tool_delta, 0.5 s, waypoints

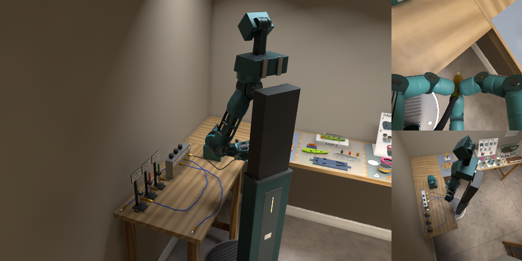R 313 1017 1733, 6 77 64, 99 -10 2, 8, tips 0 -12 135, 10 6 135, -11 6 136. Base. Camera 1930, 0 43 90, 100 -1 0

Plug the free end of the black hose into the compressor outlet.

R546485499506532454492t500512492i485491487m516491487 B500500500
